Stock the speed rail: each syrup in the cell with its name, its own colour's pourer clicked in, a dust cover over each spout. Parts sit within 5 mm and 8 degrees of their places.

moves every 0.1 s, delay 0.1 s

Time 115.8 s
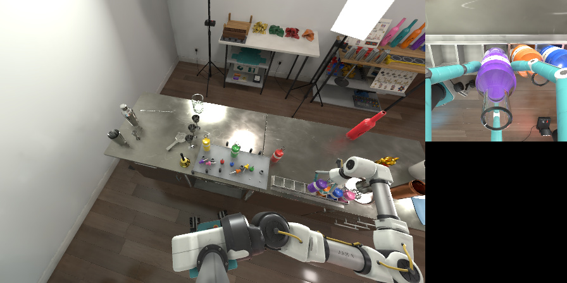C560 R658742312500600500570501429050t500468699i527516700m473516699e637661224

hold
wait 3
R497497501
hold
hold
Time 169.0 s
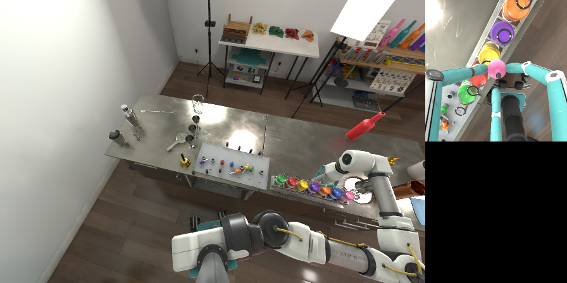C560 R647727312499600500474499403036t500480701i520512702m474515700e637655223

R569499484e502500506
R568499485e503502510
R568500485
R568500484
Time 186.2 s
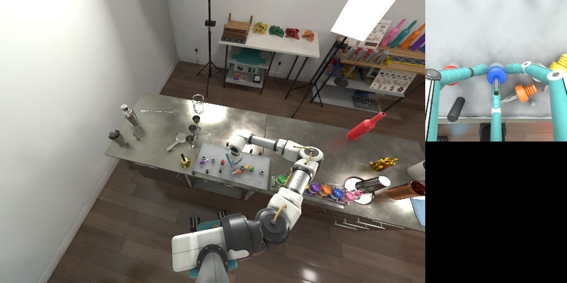C560 R536779358500600500571500429028t500480700i518511700m482510700e609674321

Rt500504498i495497498m505497498
Rt500512496i485491494m515492494
Rt500516495i480488492m518489492
hold
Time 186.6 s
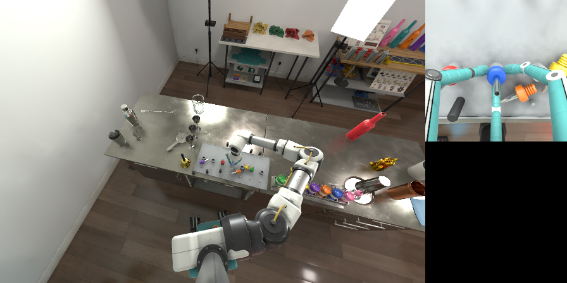C560 R536779358500600500571500429024t500482699i517510700m484509699e609674321

R499497498
R499487498
R499473499
R499455499
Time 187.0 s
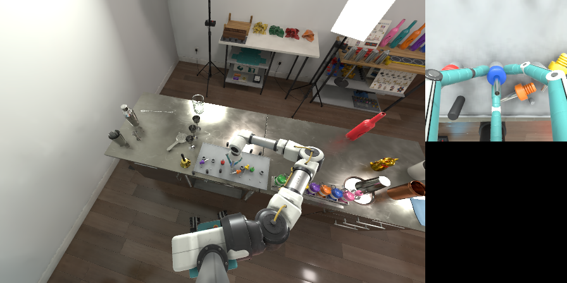C560 R536777358500600500571500429024t500482699i517510700m485509699e610673321

R499441499
R499433498
R500429499t500515495i479488492m519489493
R501429498t500516495i478487491m520488492e511473493
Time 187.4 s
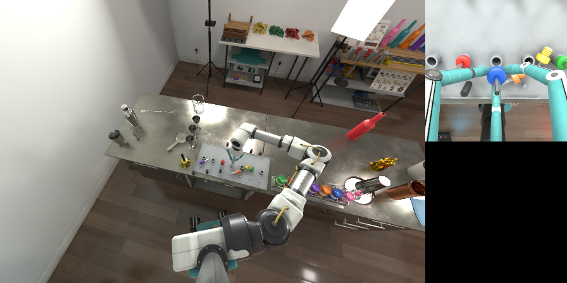C560 R535758358500600500571500429024t500482699i517510700m485509699e613667319

R504430497t500517494i477487490m521488491e512473491
R512436493t500519494i474485489m524486490
R523443490t500520493i473484488m525485489
R537457485
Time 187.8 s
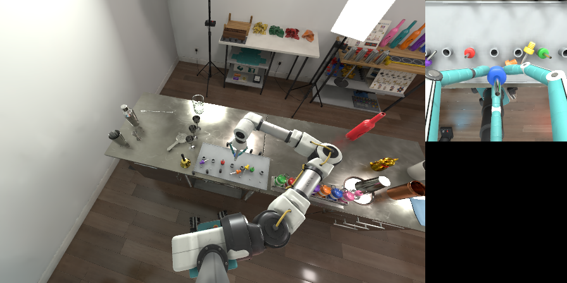C560 R538736357500600500571500429023t500483699i516510699m485509699e616659317

R549469481
R558483477500501500500
R562493475
R564499475
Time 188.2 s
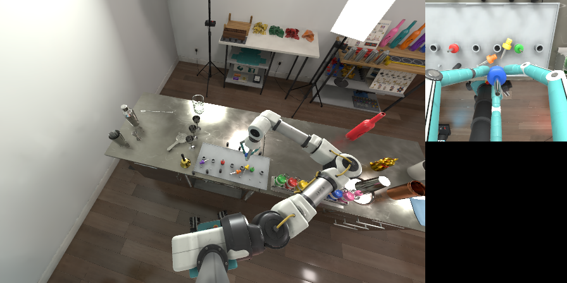C560 R555726351499600501570501429023t500483699i516510699m485509699e627655304

R565501475
R565500475
R565500475
R564500475e517502433
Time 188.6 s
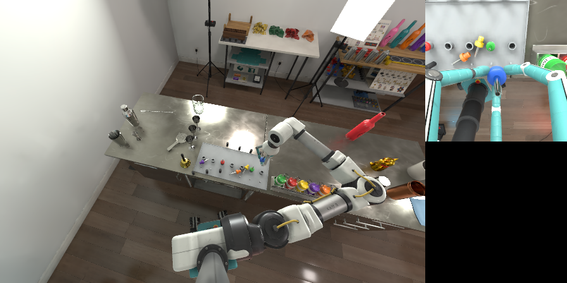C560 R577726344499600501570501429023t500483699i516510699m485509699e637656282

R564501475e513503435
R564501475m526486488e509504438
R565500475e505503441
R565500475e502502445
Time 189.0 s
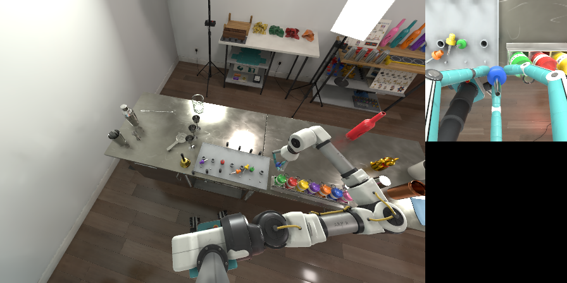C560 R598726336499600500570501429023t500483699i516510699m485509699e641655260

R565500475e500501449
R564501475e497501454
R564500475e496501459
R564500475e496501464
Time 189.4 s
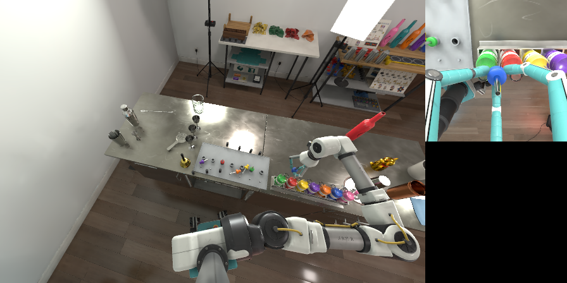C560 R621727328499600500570501429023t500483699i517510699m485509699e641656243

R565500475e495501469
R565500476e494502475
R565501476e496501481
R565501476e496502484
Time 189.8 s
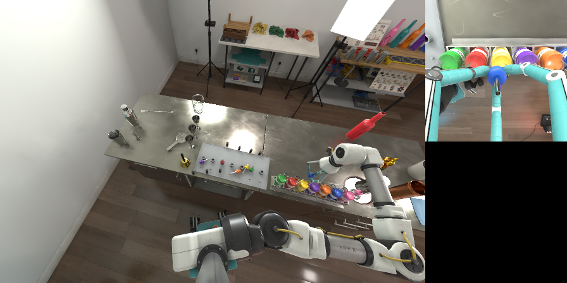C560 R643728320499600500570501429023t500483699i517510699m485509699e639657231

R564501476e498499489
R564500476e498500494
R564500476e500500500
R564500476e501501504
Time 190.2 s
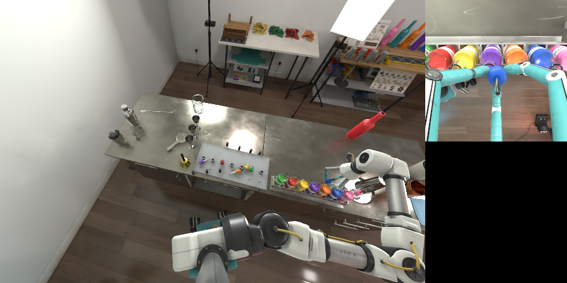C560 R665728312499600500570501429023t500483699i517510699m485509699e638657227

R561500477e502501508
R552500480
R540500485
R524499491
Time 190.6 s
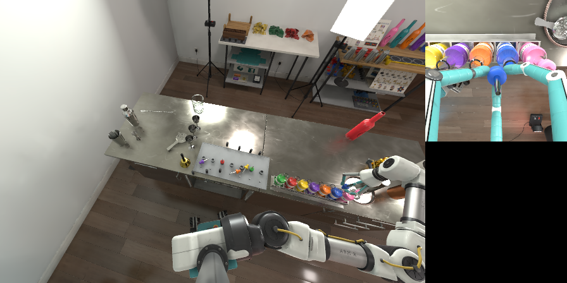C560 R685729305499600500570501429023t500483699i517510699m485509699e638657227

hold
hold
hold
hold
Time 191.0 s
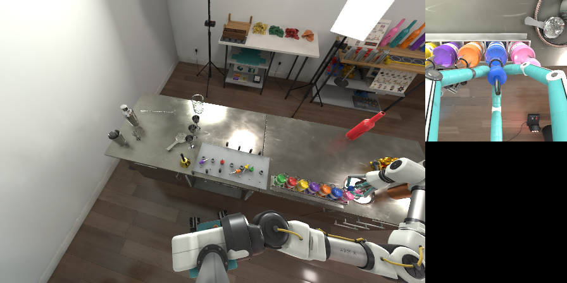C560 R690729303499600500570501429023t500483699i517510699m485509699e638656229

hold
Rt501519494i473485488m525485489
R498499501
hold
hold
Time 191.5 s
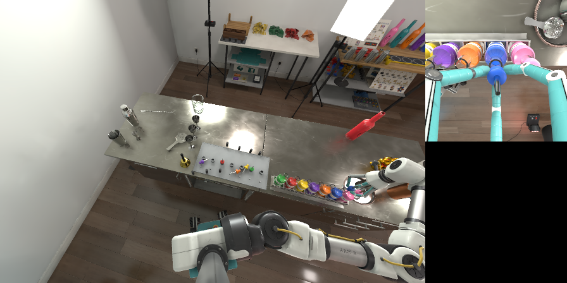C560 R690729303500600500570500429023t500483699i516510699m485509699e638656228

R497505502t501516495i476486490m521488491
R497511503500500499500t501512496i480489492m517490493
R497515503t501512496
R497516502t501513496
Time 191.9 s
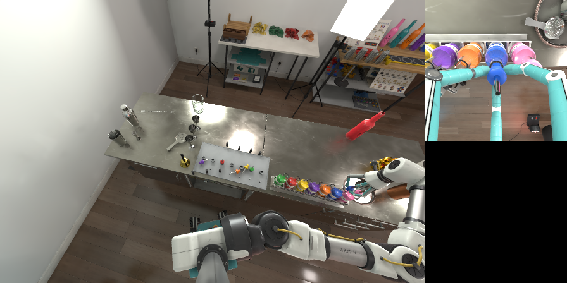C560 R689731304500600500570500429023t500482699i516510699m485509699e638656229

R498516501t501513496
R498517500
R498518500e502508508
R498517500e502508508
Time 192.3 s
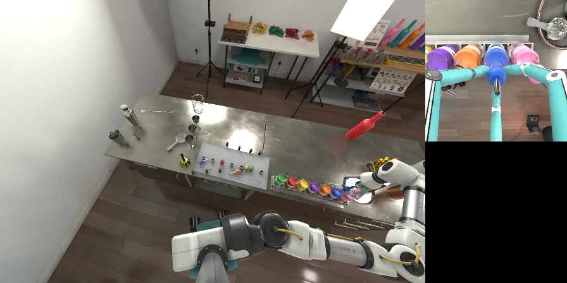C560 R689737305501600500570500429024t500482699i516510699m484509699e638657229

R498513500e501507506
R499512500t501514496i479485491m522489492e502506508
R500508501t500517494i477485491m523486491
R500503501t500519494i474483490m525484490
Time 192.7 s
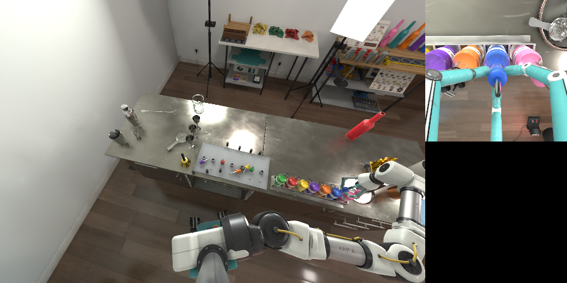C560 R690739305501600501570500429024t500484698i516511698m484510698e640659230

R500496500
R499489500
R499489500
R498490500
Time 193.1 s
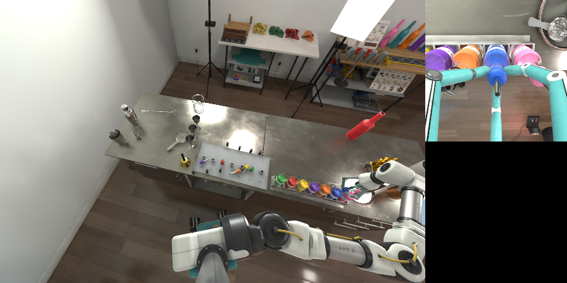C560 R690738305501600500570500429023t500483698i516511699m484509699e639658230

hold
hold
hold
hold
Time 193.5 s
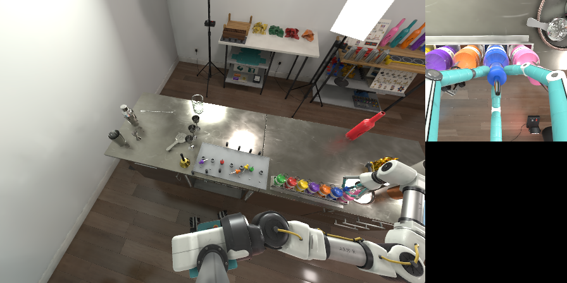C560 R689737304501600500570500429023t500483698i516510699m484509699e638658229

hold
hold
R498501500
R498505500
hold
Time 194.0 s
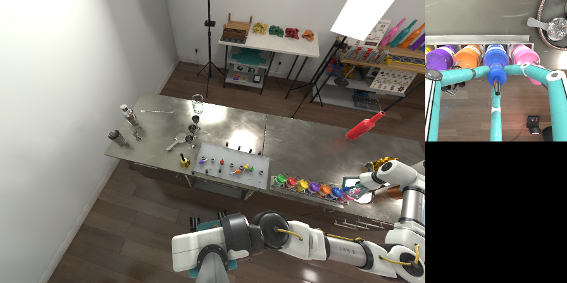C560 R689737304501600500570500429023t500483698i516510699m484509699e638658228

R498501500
hold
hold
R498499500
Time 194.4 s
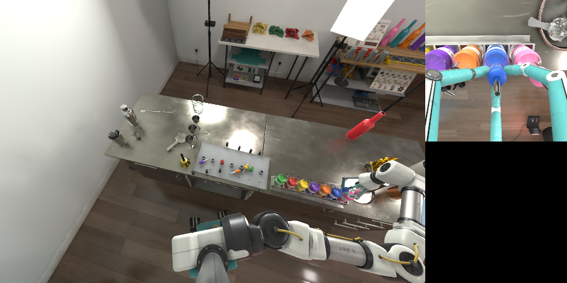C560 R689738304501600500570500429023t500483698i516510699m484509699e638658229

hold
R498498500t500510497i487492496m513493496
R499497500t500499500i500500501m500500501
R499496500i501500500m499500500
R499495500t500498500i501501500m499500500
R498491500t500499500i501501499m499501499
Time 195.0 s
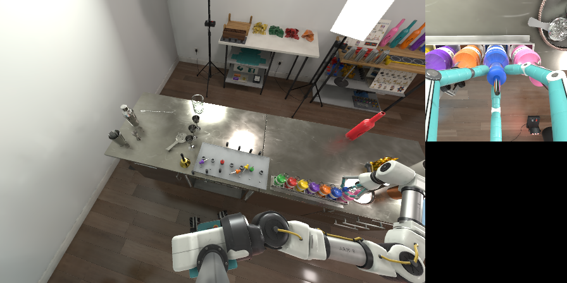C560 R689738305501600500570500429027t500481699i517511700m482510700e638658229

R498483500t500498499i502501499m499501499
R497470500t500491500i507504500m493505500e502497506
R494455501i507503500e502496506
R487448503500501500500t500494501
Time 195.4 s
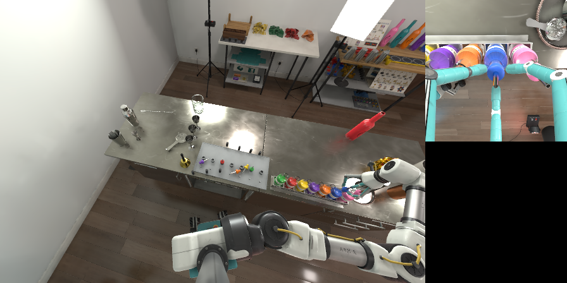C560 R689732305501600500570500429038t500474698i522514699m478513699e638657229

R477450506500503500500
R463463510500509499500
R448479514500517498500e499498496
R435495518500526498500e498503493
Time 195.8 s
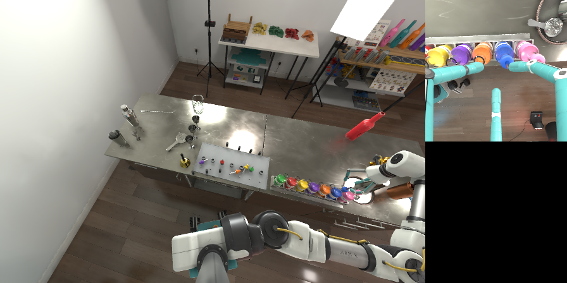C560 R681717307501600501566500425045t500471699i525515699m475515699e638654227

R424508520501531497500e499507495
R418516522502534497500
R415519523503536497500
R415520524504536498500e504502514
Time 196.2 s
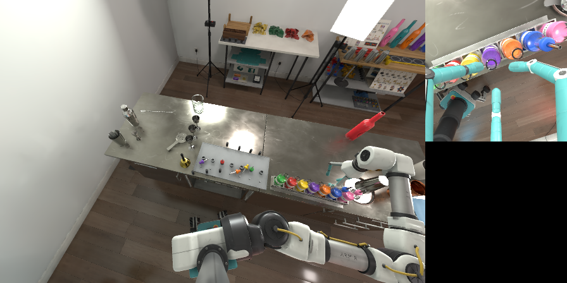C560 R657720314506600501536499407045t500471699i525515699m475515699e637655225

R414521524504536498500e507505523
R415521523504536498500e507504532
R415521523505536498500e508502542
R415521523505537498500e508500551
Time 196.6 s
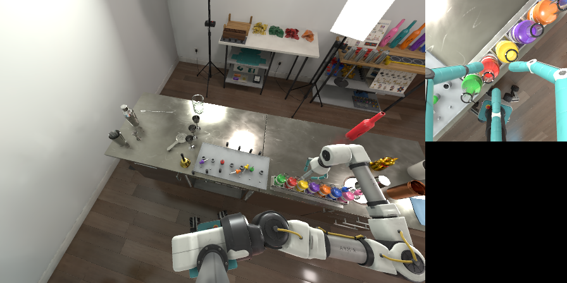C560 R629727322511599502495503400045t500471699i525515699m475515699e639656232

R415521523506537498500e506501562
R415521523506536498500
R415521523506536498500
R415520523507536499500
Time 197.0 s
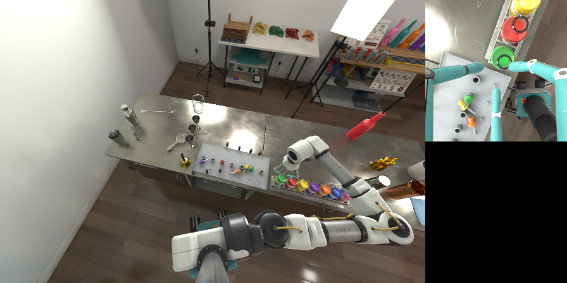C560 R602734330515599503455510411045t500471699i525515699m475515699e642656252

R415520522507536499500
R415521522508536498500e470507597
R415521521508536498500e458508598
R417524521509535498500e450511592
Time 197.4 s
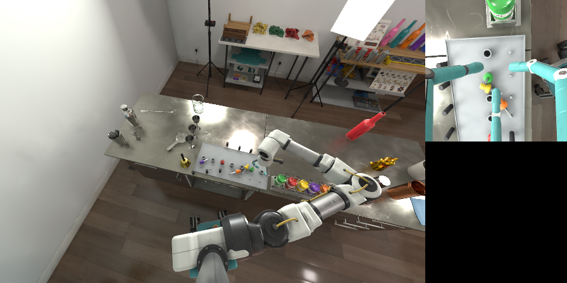C560 R574742338520598504424518438045t500471699i525515699m475515699e636657285

R422528519509534499500e446515580
R434537515508528499500
R450547511505519500500
R467551507503510500500
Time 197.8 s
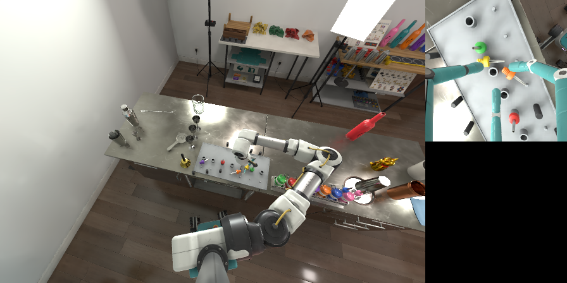C560 R550752344524597505407524471046t500471699i525515699m475515699e618662314

R482547503
R492535501
R497519499
hold
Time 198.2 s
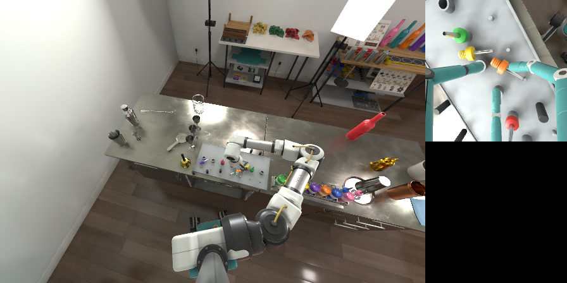C560 R544767346524597505406525477046t500471699i525515699m475515699e609671322

hold
hold
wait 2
R499499498
R499499497
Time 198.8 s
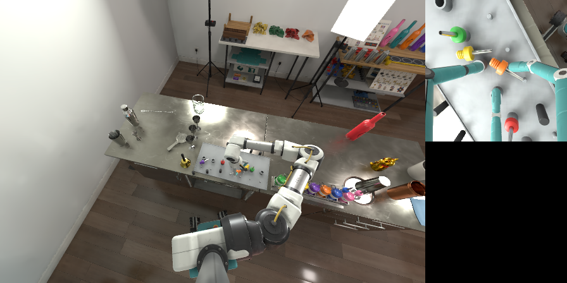C560 R544769346524597505406524477046t500471699i525515699m475515699e609672322

hold
hold
hold
R498501498501499497500
R496503498502498494500
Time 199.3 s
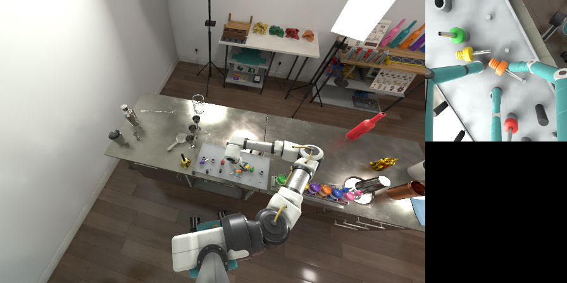C560 R544769345524597506406524477046t500471699i525515699m475515699e609672322

R494506497503497490500e478503517
R494509498504497488500
R497513498503498489500
R500516499503498492500
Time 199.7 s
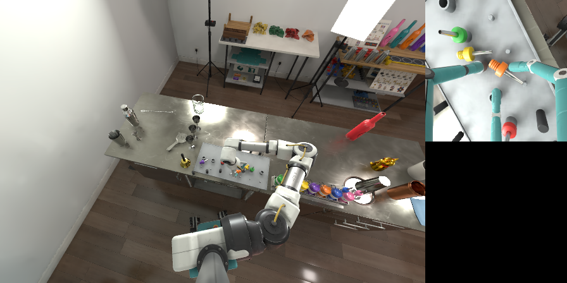C560 R543770345532594509409533475046t500471699i525515699m475515699e602673327

R504518499
R507518500
R507517501
R506514501
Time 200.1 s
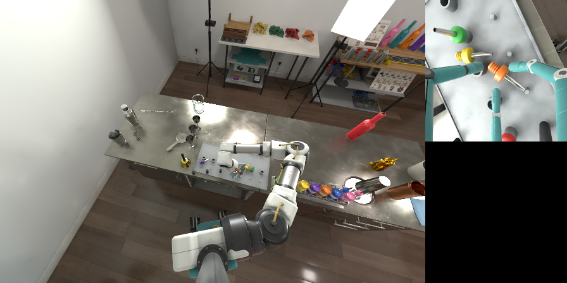C560 R545776345539591512412540475046t500471699i525515699m475515699e599676329

hold
hold
hold
hold
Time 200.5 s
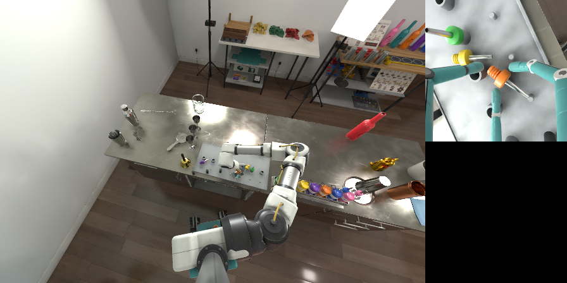C560 R547780346539592512412540475046t500471699i525515699m475515699e599677328

Ri498499501m502499501
R499499499
hold
Ri498499501m502499501
Ri498499501m502499501
Ri498498501m502499501
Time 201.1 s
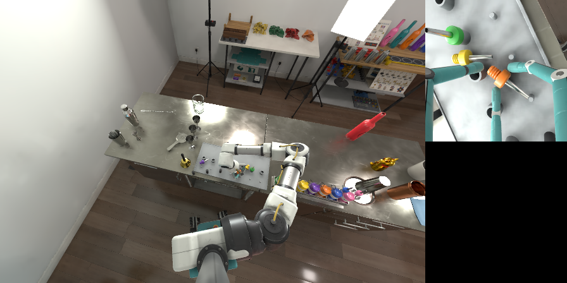C560 R547780346539592512412540475043t500471699i523514700m477514701e599677328

Rm502498500
Ri497498500m503498500
Ri497498500m503498500
Ri497498500m503498500
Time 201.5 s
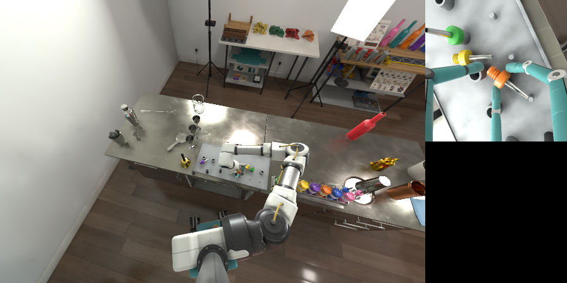C560 R546780346539592512412540475038t500471699i521512701m479512701e599677328

Ri497498500m503498500
Ri496499500m504499500
hold
hold
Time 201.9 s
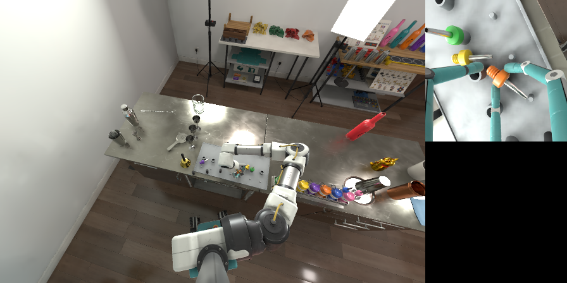C560 R546780346539592512412540475036t500471699i519510702m480510702e599677328

hold
R500498499
R501494498
R503487497
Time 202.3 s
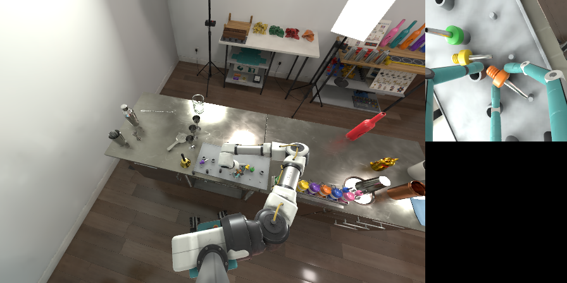C560 R546780346539592512412540475036t500471699i519510702m480511702e599677328

R506476496499498500500
R511467496497493500500
R520464495492483502500
R531465494487473503500
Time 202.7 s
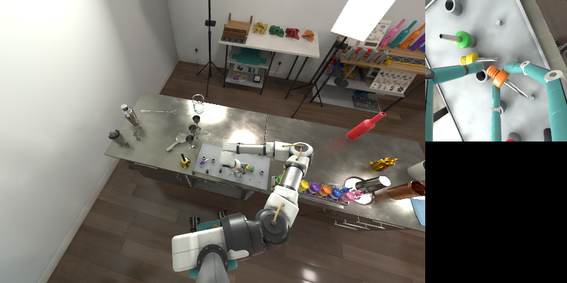C560 R549774345538592512413540472036t500471699i519510702m480511702e603674327

R539467494484465504500e552467457
R543467493484461504500
R544468493485459505500
R544468493486458505500
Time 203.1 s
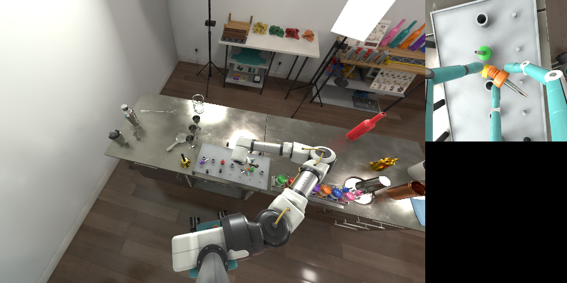C560 R560763344530595509428529437036t500471699i519510702m480511702e618664314

R544468493487458505500
R544468493488458505500
R544468493489457506500
R544468493490457506500
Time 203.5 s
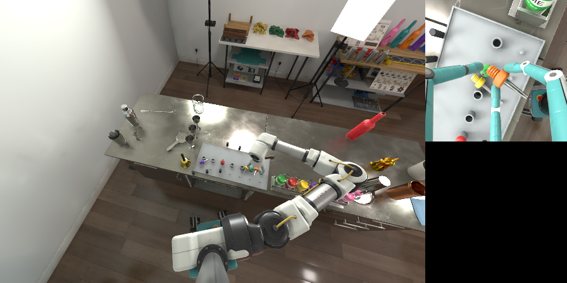C560 R574753342520598506465513407036t500471699i519510702m480511702e632658293

R544468493491456507500
R544468493492456507500
R543470493494458507500
R540472494495460507500
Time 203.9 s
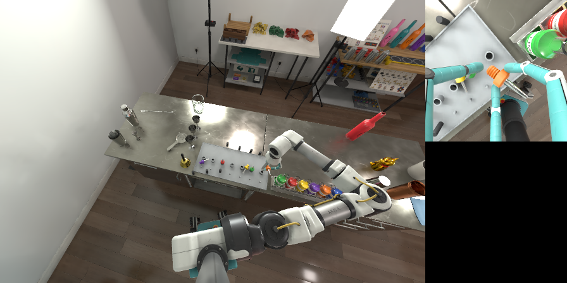C560 R588742340510599503514502401036t500471699i519510702m480511702e639657272

R533476494497467506500e504504464
R524481496498475505500
R514488497499485503500
R506494498
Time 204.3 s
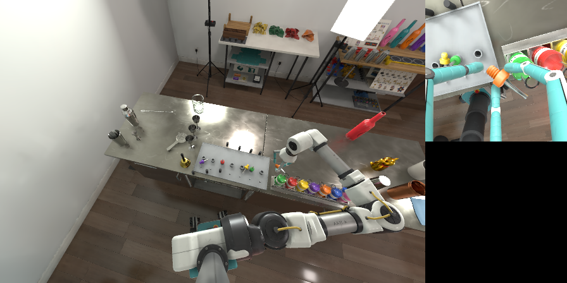C560 R600734338501600501551500414036t500471699i519510702m480511702e641657260

hold
hold
hold
R500507499502500501500
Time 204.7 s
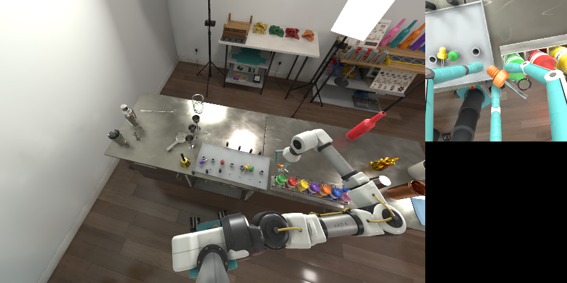C560 R601733338500600500557500418036t500471699i519510702m480511702e641657258

R501515499505500503500
R503521496509500506500
R504521493513500509500e499508454
R505520489517500512500
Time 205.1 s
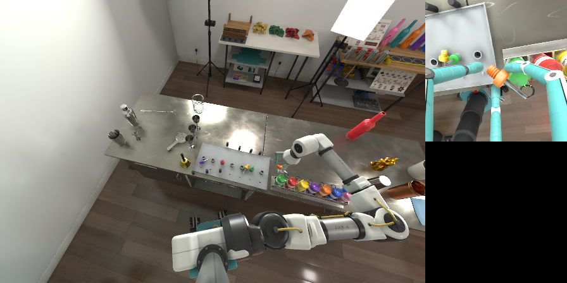C560 R602738338496600506557508418036t500471699i519510702m480511702e642658254

R506518487519500513500
R508516484519500513500
R509513484518500512500
R507509487514500509500
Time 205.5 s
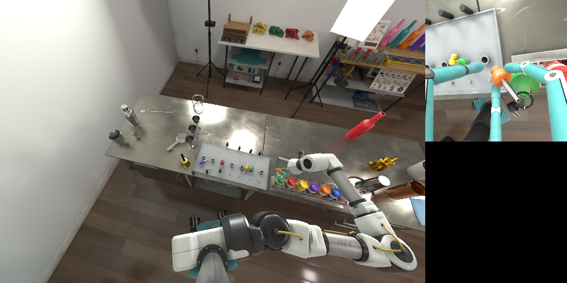C560 R603745336482595526554532422036t500471699i519510702m480511702e640662234

R505505491509500505500
hold
R498498501500500500500
R494493506496500498500
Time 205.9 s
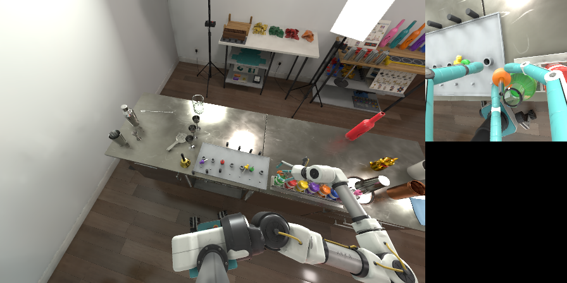C560 R605747334476590536552543426035t500471699i519510702m481511702e636665221

R492486510492500495500
R491477511487500491500e512490545
R492469510483500488500
R493462508481500487500
